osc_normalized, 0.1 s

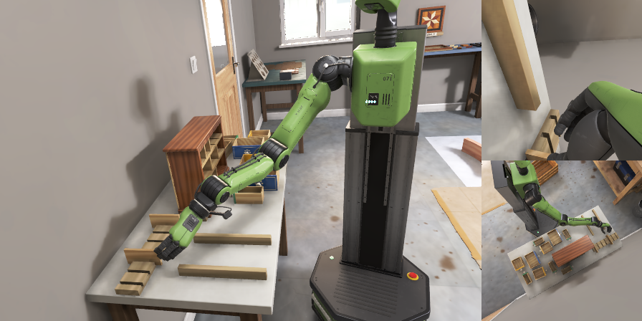R 688 -491 64, 22 -73 -65, 96 29 0, 25, tips 15 27 124, 21 67 126, 4 67 125, -12 67 122. Base. Camera 1217 79 663, -79 -44 -42, -44 89 -11

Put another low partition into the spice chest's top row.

[0.007, -0.038, -0.030, -0.005, 0.003, -0.007, 0.48, 0.000, 0.000, 0.000, 0.000, 0.000, 0.000, 0.000, 0.000, 0.000, 0.000, 0.000, 0.000, 0.000, 0.000, 0.000]
